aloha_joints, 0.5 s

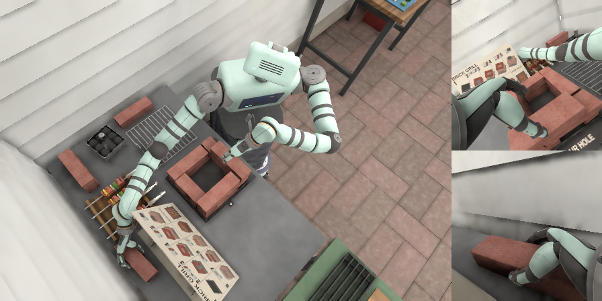R joints 38 57 17 51 77 -50 47, 643 -644 34, 61 41 -68, 56 -83 0, 56, tips 13 5 104, 20 74 105, 6 74 105. L joints 103 19 -52 106 102 -89 80, 355 -189 221, -27 -15 -95, -50 87 1, 73, tips 12 3 104, 20 -82 106, 5 -82 106. Torso joints 131. Base. Camera 812 -388 1295, -40 15 -91, 23 97 6
[1.805, 0.325, -0.907, 1.847, 1.778, -1.554, 1.389, 0.90, 0.012, 0.003, 0.104, 0.020, -0.082, 0.106, 0.005, -0.082, 0.106, 0.665, 0.996, 0.302, 0.891, 1.348, -0.881, 0.817, 0.70, 0.013, 0.005, 0.104, 0.020, 0.074, 0.105, 0.006, 0.074, 0.105, 0.131, 0.000, 0.000, 0.000]

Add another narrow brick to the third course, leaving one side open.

[1.805, 0.324, -0.908, 1.845, 1.778, -1.554, 1.388, 0.90, 0.012, 0.003, 0.104, 0.020, -0.082, 0.105, 0.005, -0.082, 0.106, 0.666, 0.996, 0.303, 0.886, 1.350, -0.880, 0.812, 0.45, 0.016, 0.048, 0.093, 0.018, 0.051, 0.102, 0.005, 0.051, 0.100, 0.131, 0.000, 0.000, 0.000]
